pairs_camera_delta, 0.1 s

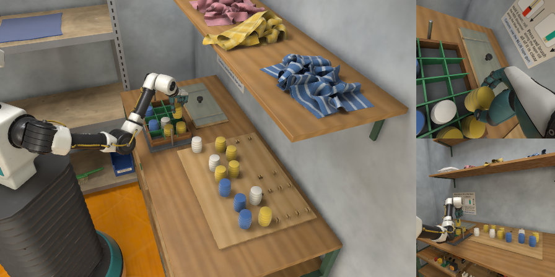R -152 -154 1668, 0 76 65, 43 -59 69, 44, tips 15 16 125, 24 76 125, 6 74 125, -10 43 56, -22 42 51. Base. Camera 1116, 0 -76 -65

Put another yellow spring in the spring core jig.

position x=-2 y=+9 z=+12 rotation rx=+0.1 ry=+0.1 rz=+0.0 grip=-15 thumb thumb_x=+1 thumb_y=+16 thumb_z=-2 index index_x=-1 index_y=-8 index_z=-1 middle middle_x=+0 middle_y=-7 middle_z=-2 ring ring_x=+0 ring_y=+0 ring_z=+0 little little_x=+0 little_y=+0 little_z=+0 | base forward=+0 left=+0 turn_left=+0.0
